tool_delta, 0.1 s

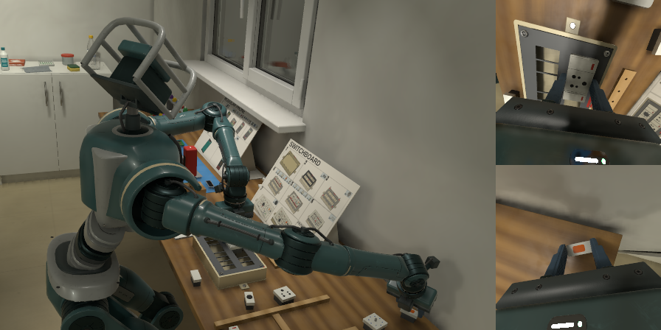R 500 778 974, 32 85 42, 79 1 -62, 44. L 15 757 1225, 0 100 0, 91 0 41, 44. Base. Camera 814, 3 38 92, 100 -9 0

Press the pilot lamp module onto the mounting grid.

R500500500500500500490 L500500498500500500515 B500500500
